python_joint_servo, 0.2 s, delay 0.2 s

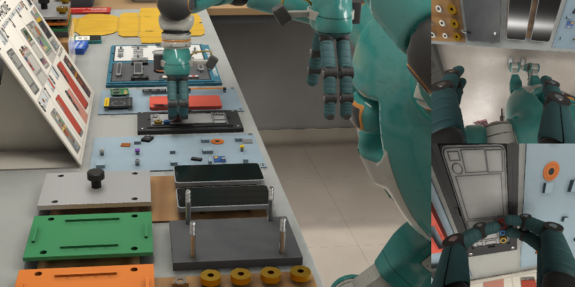R joints 107 75 -66 113 99 -85 -26, 486 -179 14, 0 12 -99, 2 99 12, 6, tips 0 -13 130, 12 10 131, -12 10 131. L joints 134 93 -52 135 -44 106 -8, 293 228 200, 0 0 -100, 0 -100 0, 126, tips 0 75 145, 12 -74 147, -12 -74 147. Torso joints 338. Base. Camera 561 1205 526, -10 -92 -38, -99 11 1
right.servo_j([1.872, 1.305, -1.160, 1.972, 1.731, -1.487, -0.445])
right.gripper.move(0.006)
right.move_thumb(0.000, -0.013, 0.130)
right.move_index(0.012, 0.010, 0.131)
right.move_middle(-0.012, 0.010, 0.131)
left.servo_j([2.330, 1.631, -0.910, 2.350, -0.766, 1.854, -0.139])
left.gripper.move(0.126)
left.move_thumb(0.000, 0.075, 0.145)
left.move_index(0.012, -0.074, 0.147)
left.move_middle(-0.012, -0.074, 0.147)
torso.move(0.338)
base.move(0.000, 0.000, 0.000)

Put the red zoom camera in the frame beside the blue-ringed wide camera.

right.servo_j([1.862, 1.305, -1.163, 1.974, 1.721, -1.477, -0.448])
right.gripper.move(0.000)
right.move_thumb(0.000, -0.009, 0.128)
right.move_index(0.012, 0.007, 0.129)
right.move_middle(-0.012, 0.006, 0.128)
